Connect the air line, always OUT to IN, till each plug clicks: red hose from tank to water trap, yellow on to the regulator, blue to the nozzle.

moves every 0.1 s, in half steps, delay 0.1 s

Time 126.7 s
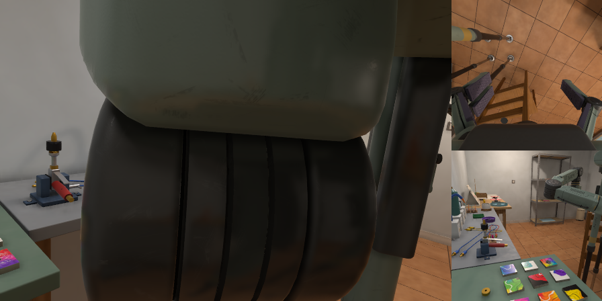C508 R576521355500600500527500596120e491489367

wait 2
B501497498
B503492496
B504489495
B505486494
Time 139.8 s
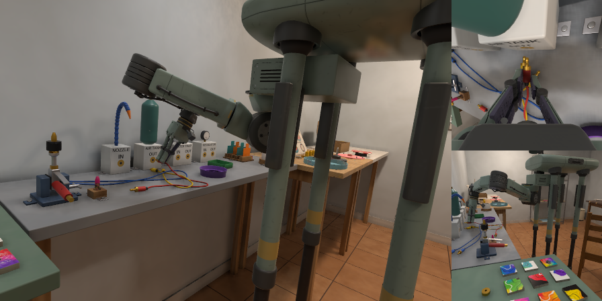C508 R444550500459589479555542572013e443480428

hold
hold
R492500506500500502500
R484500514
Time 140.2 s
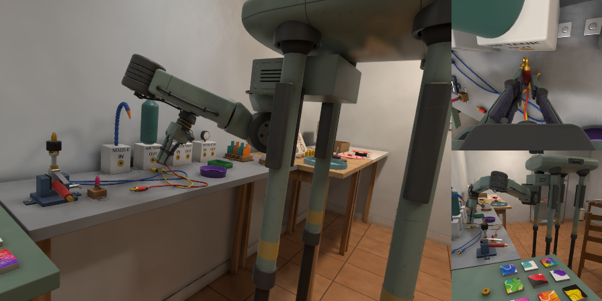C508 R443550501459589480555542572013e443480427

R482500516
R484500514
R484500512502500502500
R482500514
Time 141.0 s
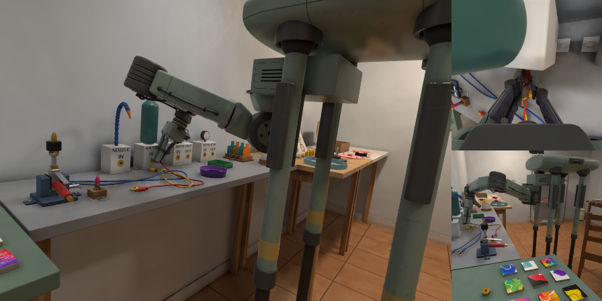C508 R438550505459589479555542572013e443481431

R472502522
R472502522508504508500
R474502522
R476502520508504508500
R484502514506502506500
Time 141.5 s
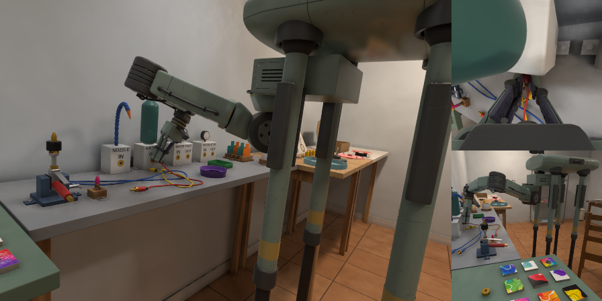C508 R437550505460589478555543572013e443481432

R492502506504502504500
R498502502
R502502498502502502500
R502502498
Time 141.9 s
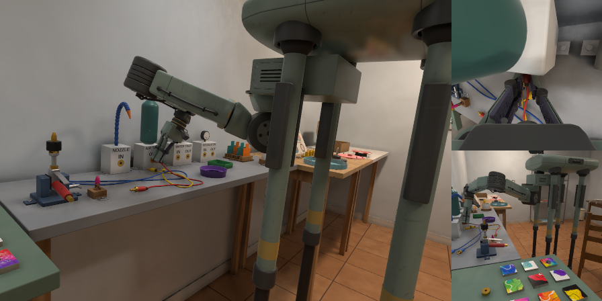C508 R437550505459589479554543572013e443481431

hold
hold
R500500500500500498516
R498500502500500500500
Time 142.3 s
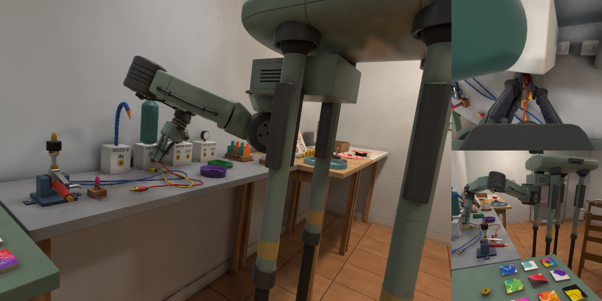C508 R437550505458589479555543572013e443481431

hold
hold
hold
hold
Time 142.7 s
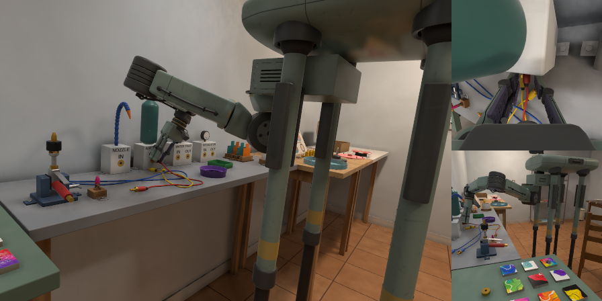C508 R437550505458588479554543572030e443481431

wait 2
R512482502e500498500
R524462502502500500500
R536446496512494496500
R538442484522486494500
R528460468534480490500
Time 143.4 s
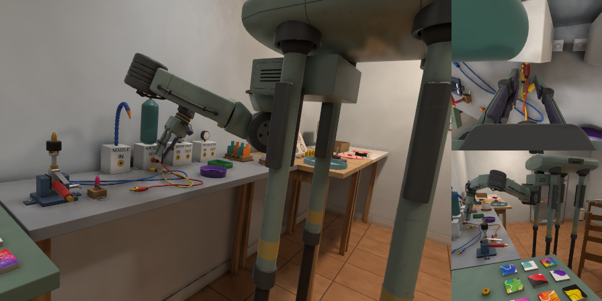C508 R442543505459590482554539575030e444478429

R512486454542478486500
R502500442546476484500
R500502438544472486500
R498502432538466488500
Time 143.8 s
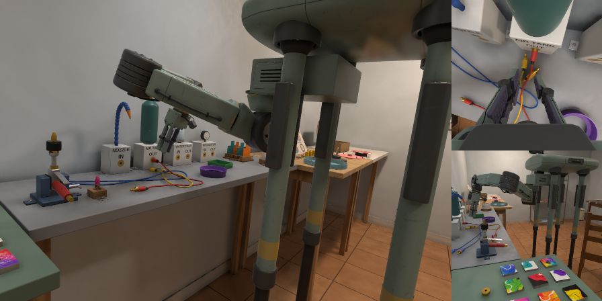C508 R446538496469595504543510590030e446482405

R498502426528460490500
R498502422518456492500
R496502418510452492500
R496500418506450492500e544512434
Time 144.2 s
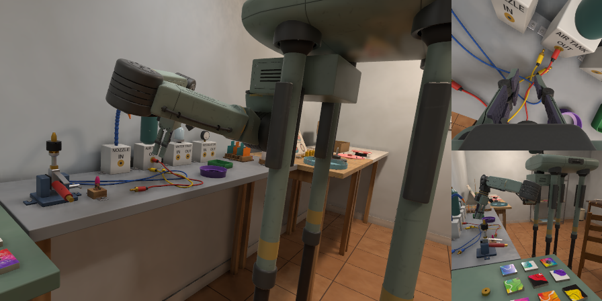C508 R445538480472594517514486598030e454491380

R498502416504448494500
R498504418498450494500
R498506416490452490500
R498514416486452486500
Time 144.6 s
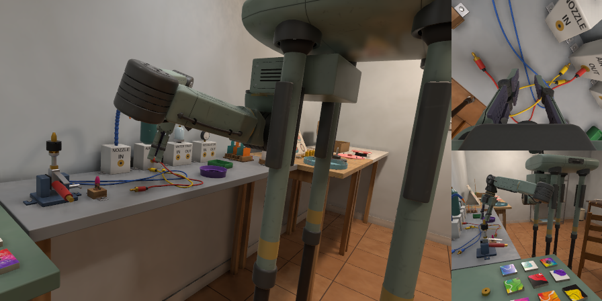C508 R445538462471595510477483596030e465493366

R498524420484456486500
R498530428486462486500
R498532440490470488500
R500528460496482492500
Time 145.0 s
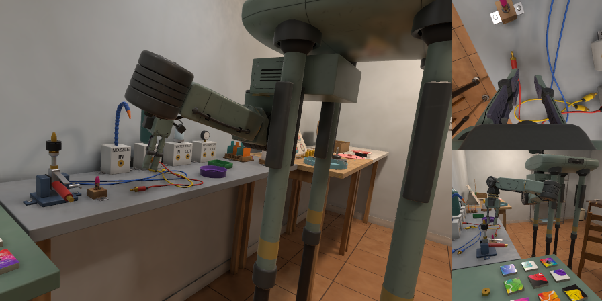C508 R444543444481598492445496584030e472490360

R500522476498492496500
hold
hold
R500500500500500500500
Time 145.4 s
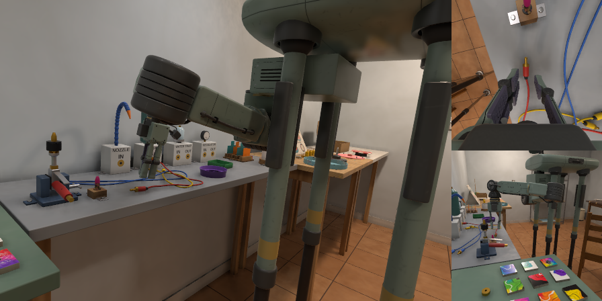C508 R444548438486598489438500579030e474492358

hold
R500502500
R500508500
R500514500500498500500
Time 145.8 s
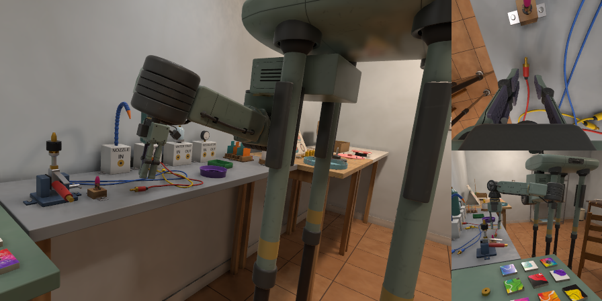C508 R444548438486598489438500579030e474492358

R498524500
R500534500500498500500
R500534500
R500528500
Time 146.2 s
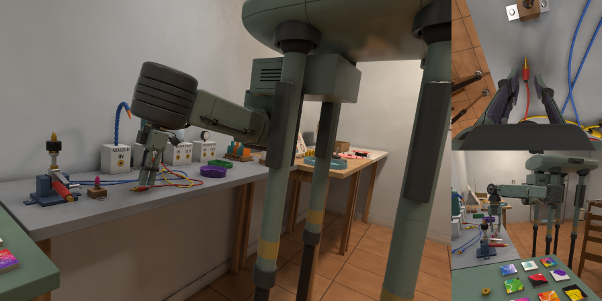C508 R444554438486598489437500578030e474495357

R500518500
R500512500
hold
hold
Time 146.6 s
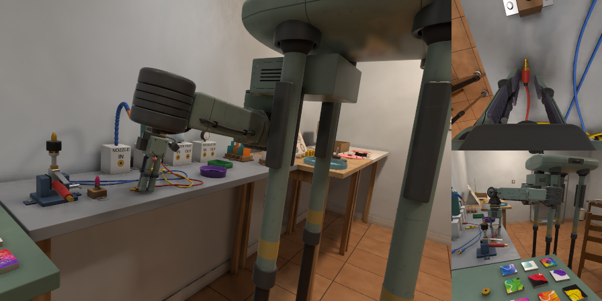C508 R444558438486598489437500578030e474497357

R500500500500500500470
hold
hold
hold
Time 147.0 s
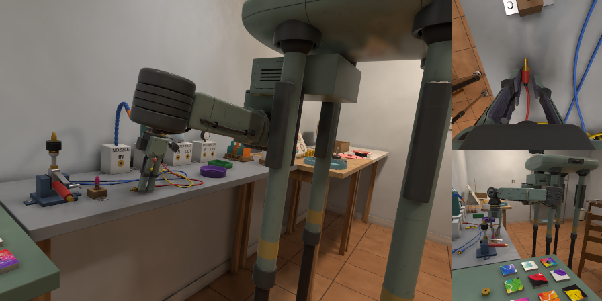C508 R444558438486598489437500578019e474497357

hold
hold
hold
hold
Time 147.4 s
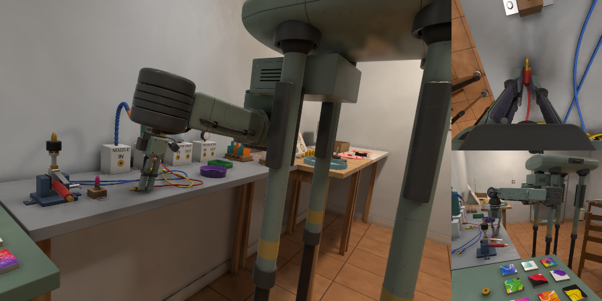C508 R444558438486598489437500578014e474497357

hold
hold
R500480502
R502456508502502500500
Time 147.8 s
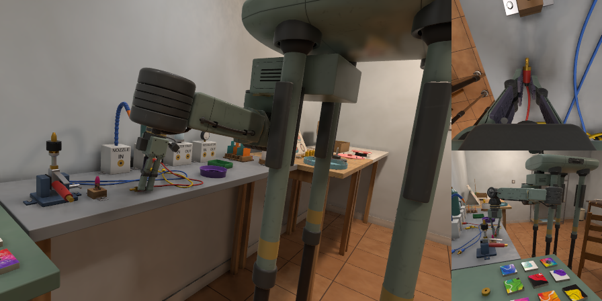C508 R444557438486598489437500578013e474497357

R508434528506514502500
R514424552510526506500
R518432572514536512500
R520444582516540514500
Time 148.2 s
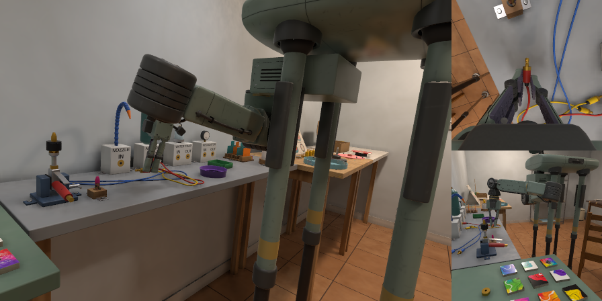C508 R446543447481598496448493585013e472492359

R520460586514542514500
R522472590510546514500
R524484594504550510500
R524494596500548506500
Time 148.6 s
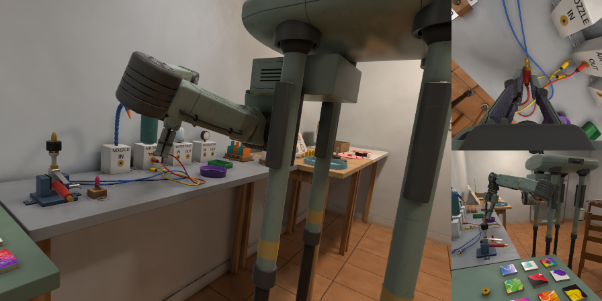C508 R451535466473595512481482596013e465490367

R524500594498548504500
R526500594498548504500
R526500594496548502500
R526502594496546498500
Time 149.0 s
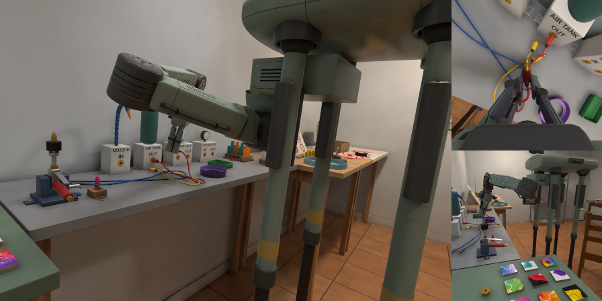C508 R456534486476595519517485597013e452488385

R528510596496546492500
R528518598496546488500
R526530598498542488500
R524538596500536490500
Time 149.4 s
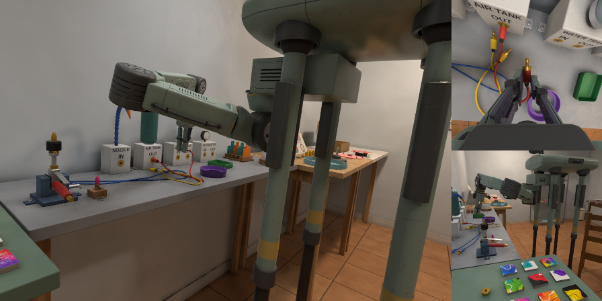C508 R462537508489597522548486586013e444489406

R512546578502524494500
R498550562502514498500
R490540536
R490528518
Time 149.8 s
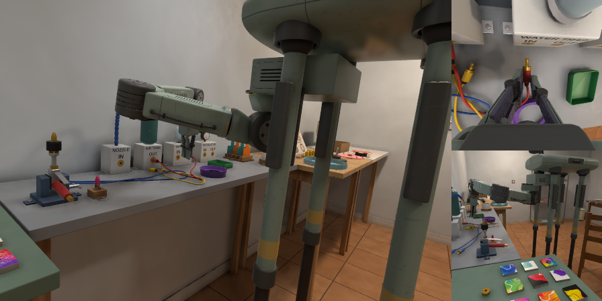C508 R464547524497597523561484577013e440496423

R494514506
hold
hold
hold
hold
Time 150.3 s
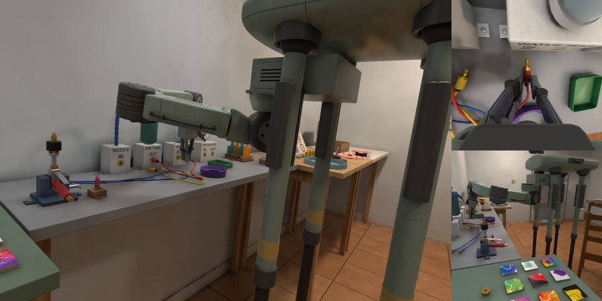C508 R463550525496597523561484578013e439497425

R490500508500498500500
R482500514500496500500e498510508
R480500514e498510508
R482500514
R484500514
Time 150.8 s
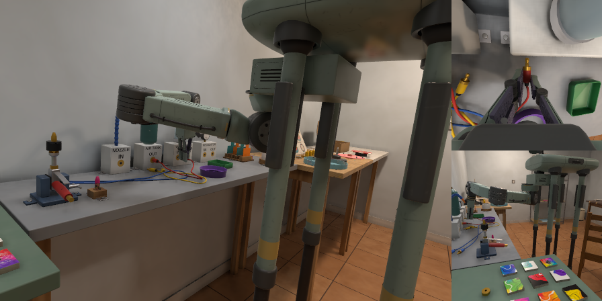C508 R460550527496597523560483579013e439499426

R482500514502498502500
R480500516
R478500516
R474500520506500506500
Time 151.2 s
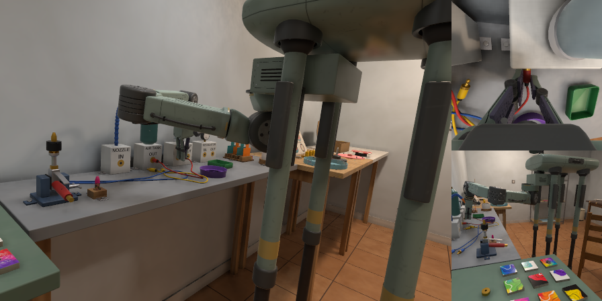C508 R458550529497597523559484579013e439499428

R470502524
R472500522
hold
hold
